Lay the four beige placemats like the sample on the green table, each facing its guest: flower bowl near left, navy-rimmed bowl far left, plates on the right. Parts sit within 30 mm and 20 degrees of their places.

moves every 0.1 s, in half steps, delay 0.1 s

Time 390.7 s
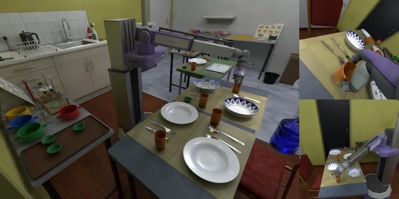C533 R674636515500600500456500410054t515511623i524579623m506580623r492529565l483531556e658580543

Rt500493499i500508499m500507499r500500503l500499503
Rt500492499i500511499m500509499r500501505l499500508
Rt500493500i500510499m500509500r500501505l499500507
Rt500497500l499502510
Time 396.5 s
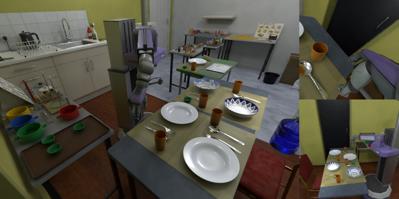C533 R481617403501600500456501410076t515502622i524593622m507593623r492531578l482532571e490563454

R352498519
R357498528
R359498538
R363500547
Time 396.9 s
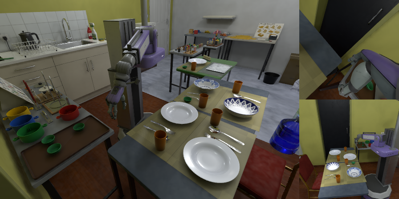C533 R449617407501600500456500410076t515502622i524593622m507593623r492531578l482532571e461563458

R367500552
R368500550
R371498529
R370500506500500502500
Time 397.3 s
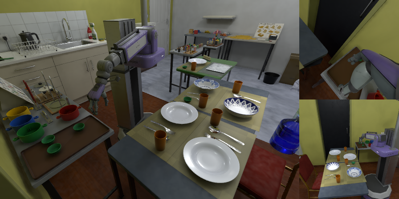C533 R426617416501600500456500410076t515502622i524593622m507593623r492531578l482532571e446563465

R374512481
R383526466
R408548466
R434562475
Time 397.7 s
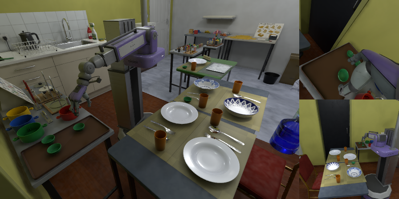C533 R398621413501600500457500410076t515502622i524593622m507593623r492531578l482532571e419567459

R466560486
R486544493
R498524499
R500510500
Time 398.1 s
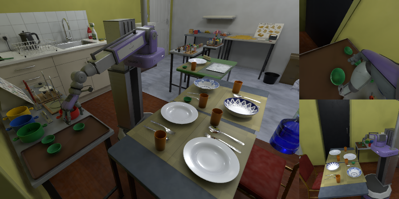C533 R391631411500600500456500410076t515502622i524593622m507593623r492531578l482532571e415575457

R502502500
hold
hold
hold
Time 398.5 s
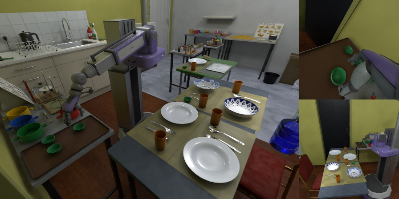C533 R391632411500600500456500410076t515502622i524593622m507593623r492531578l482532571e415576457

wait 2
R504498501
hold
R504498501
hold
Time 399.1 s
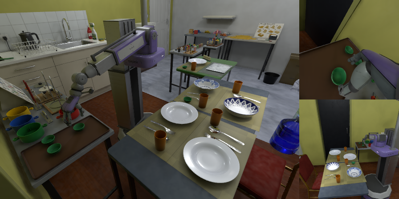C533 R391632411500600500456500410076t515502622i524593622m507593623r492531578l482532571e415576457

hold
R502508501
R502520501
R504536501
R504548501
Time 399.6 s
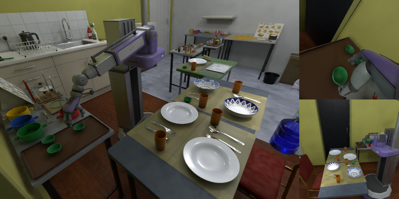C533 R391636411500600500456500410076t515502622i524593622m507593623r492531578l482532571e415579457

R504552501
R504548501
R502534500
R502522500
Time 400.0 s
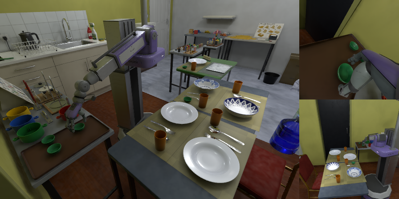C533 R392646411500600500456500410076t515502622i524593622m507593623r492531578l482532571e415587456

hold
hold
R502498501
Rt500504500i500497501m500497500
Rt500505500i500495501m500496500
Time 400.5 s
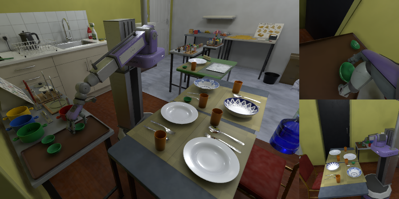C533 R392647411500600500456500410075t515503622i524592622m507592623r492531578l482532571e415588456

Ri500495501m500496500
Rt500503500i500496500m500495500
Rt500502500i500497500m500495500
Rt500502500i500496500m500495500
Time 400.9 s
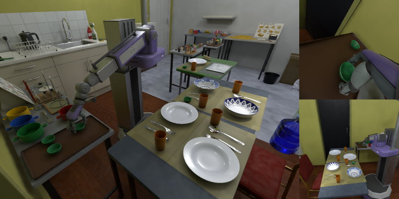C533 R392647411500600500456500410065t515507622i524587623m507587623r492531578l482532571e415588456

Rt500502500i500495500m500495500
Rt500503500i500495500m500495500
Rt500503500i500496500m500494500
Rt500504500i500495500m500494500
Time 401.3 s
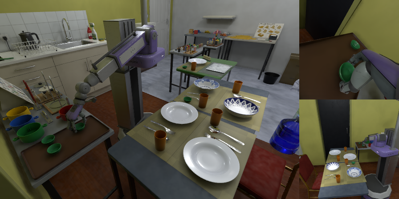C533 R392647411500600500456500410055t515511622i524581623m506580623r492531578l482532571e415588456

Rt500504500i500499500m500494500
Rt500502500m500498500
Rt500508499i499497500m500496499r500499497l501500499
Rt500514498i499493500m500494498r500499496l501499496
R502494500t500516498i499492500m500492498r500499496l502499496
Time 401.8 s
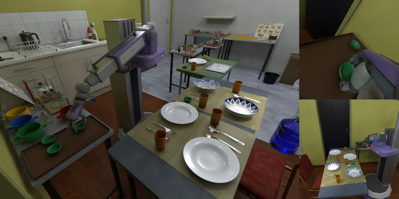C533 R392647411500600500456500410051t515513622i524580623m506578623r492531577l482532569e415588456

R502486500t501516497i499490499m500490497r500499496l502499496
R502470501r500499496l502500496
R500448502t501516497r500499496l501499496
R500440502r500499496l501499496
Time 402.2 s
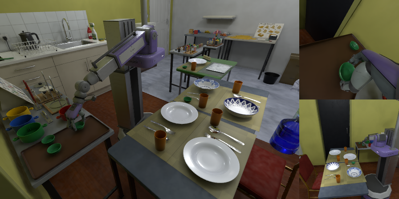C533 R392642411500600500456500410049t515513622i523578623m507577623r492530572l484531563e416584457

R502448500i500492500m499491498r500499496l501499496
R502466500r500499496
Rr500499496
Rm500491498r500499496l500501499
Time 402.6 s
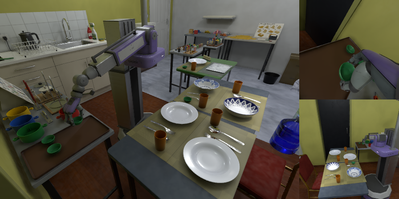C533 R392634411500600500456500410050t515513622i524579623m506577623r492528568l484530559e416578457

hold
hold
R510488500i499491499r500500497l500501499
R520476499500498500500
R541466500
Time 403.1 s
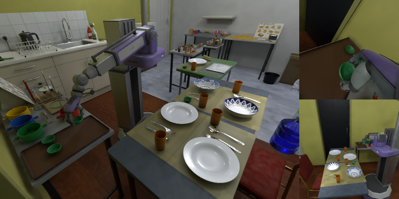C533 R393633411500600500457500410050t515513622i524579623m506577623r492528565l483531557e417576457

R562464500500496500500
R588466498500494500500
R606474497500492500500
R618486496500492500500
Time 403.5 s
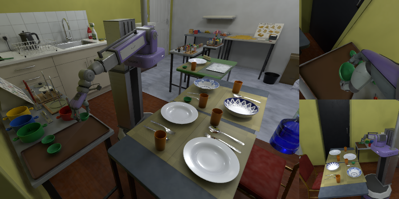C533 R409626410500600500460500408049t515513622i524579623m506577623r492528565l483531557e430571458

R625496497500492500500
R625500497500492498500
R627498497500492498500
R626498493500490498500
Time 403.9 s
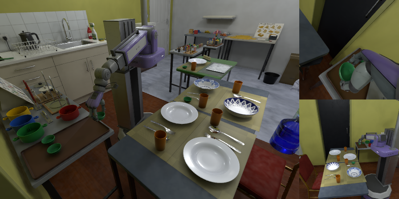C533 R433626409500600500465500406049t515513622i524579623m506577623r492528565l483531557e449570459

R625498489500490500500
R621500483500492500500
R621500479500492498500
R624500479500492498500
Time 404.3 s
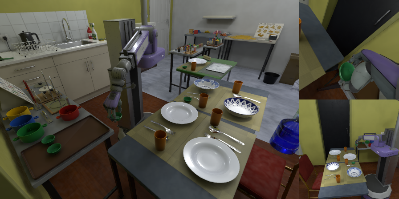C533 R457626406499600500470499405049t515513622i524579623m506577623r492528565l483531557e468570457

R623498483500490498500
R624498487500490498500
R624500493500492498500
R623500497500492498500
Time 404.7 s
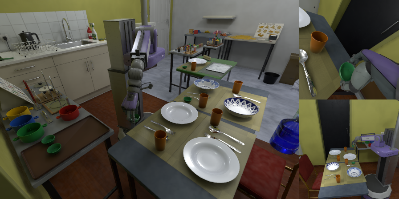C533 R478626403499600500475499403049t515513622i524579623m506577623r492528565l483531557e481570455

R624500503500492498500
R624498510500492500500
R625498513502492500500
R625498513501490498500
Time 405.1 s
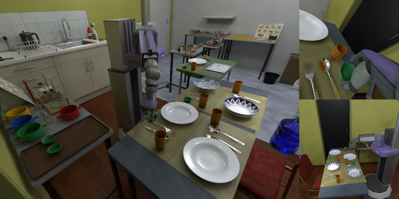C533 R506626404499600500481500402049t515513622i524579623m506577623r492528565l483531557e504570456

R622500512500490498500
R623500508500492498500
R624500503500492498500
R623498499500492498500
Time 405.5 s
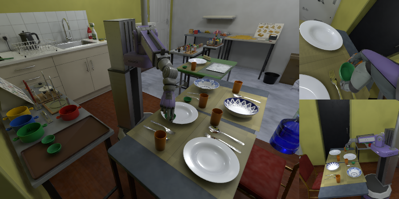C533 R530626405499600499487499401049t515513622i524579623m506577623r492528565l483531557e523570456

R623498499501490498500
R623498497501490498500
R622498496500492498500
R622498496500492500500
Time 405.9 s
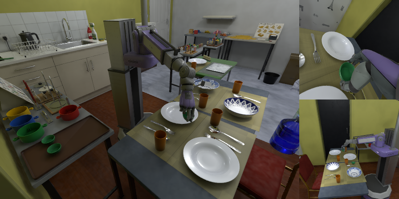C533 R551626405500600500492500400049t515513622i524579623m506577623r492528565l483531557e537570455

R625498497500492500500
R623500497500490498500
R623500497500490498500
R622498496500490498500
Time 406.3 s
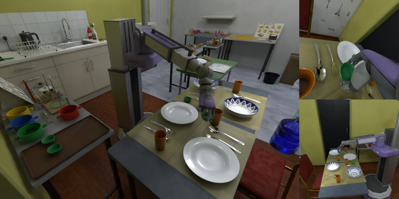C533 R576626404499600500498499400049t515513622i524579623m506577623r492528565l483531557e557571452

R624498495500492498500
R618508496500492498500
R611522498501492498500t499516497r499501498
R596544498501494498500
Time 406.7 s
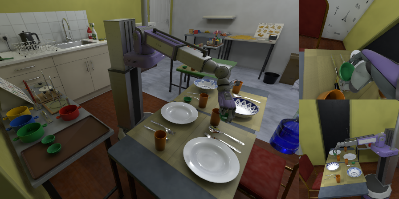C533 R600627402499600499503500400049t515513622i524579623m506577623r492528565l483531557e577572449

R582564499500494498500
R560576500
R539578499500496500500
R520564499
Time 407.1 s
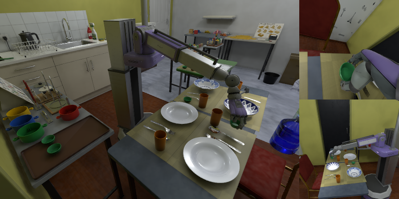C533 R616642402500600500507500400049t514513622i524578623m506577623r492528564l483531556e593585447

R508550500
R500530502t502516497
R498516500t501512498i499494500m500493499
Rt500504500i500498500m500498500r500500499
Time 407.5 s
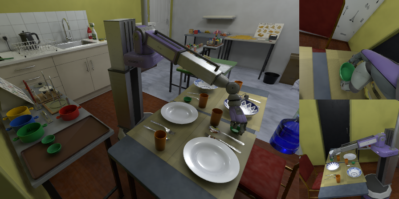C533 R617650402500600500507500400050t515513622i524579623m506577623r492528564l483531556e595592446

Rt499500500i501500500m500501500r501500500l501500500
Rt500499500i500500499r499500500l499500500
Ri500501500m500501500r499500500l499500500
Rt500499500l500500501
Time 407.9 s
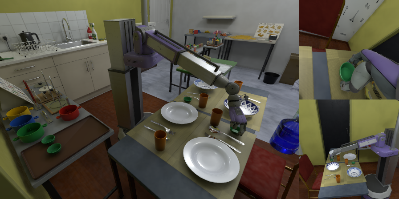C533 R617650402500600500507500400053t514512623i524580622m506579623r492528564l482531556e594592446

Rt500497500i500503501m500503500l501500500
Rt500493499i500507500m500508499r500500503l501500504
Rt500491499i499509499m500511499r500500505l501499506
Rt501495500m500509500r500502509l500500506
